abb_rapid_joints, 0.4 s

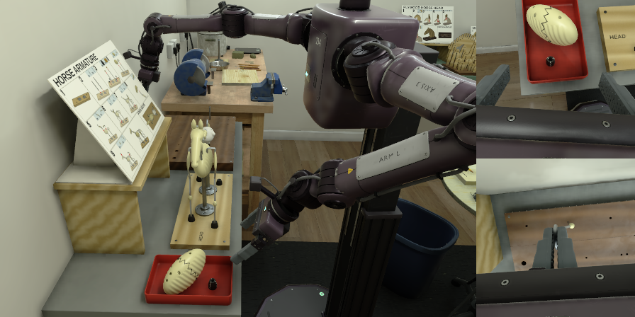R joints 90 40 -97 34 -71 5 -89, 672 -466 213, 26 -4 -97, -8 -100 2, 4. L joints 62 103 -122 140 7 -29 -112, 333 281 129, 62 -16 -77, -24 -97 0, 110. Torso joints 893. Base. Camera 390 921 705, -6 -87 -49, -100 6 2
T_ROB_R: MoveAbsJ [90.0,39.7,-96.9,34.3,-70.9,4.5,-89.1], vmax, fine, tool0;
T_ROB_R: g_MoveTo 4.2;
T_ROB_L: MoveAbsJ [62.2,103.0,-121.5,140.1,7.2,-29.0,-112.2], vmax, fine, tool0;
T_ROB_L: g_MoveTo 110.0;
Set_torso [892.8];
Set_base [0.0,0.0,0.0];

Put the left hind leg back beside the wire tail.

T_ROB_R: MoveAbsJ [93.3,40.0,-96.8,34.9,-74.3,4.3,-89.2], vmax, fine, tool0;
T_ROB_R: g_MoveTo 0.3;
Set_base [0.0,0.1,0.0];
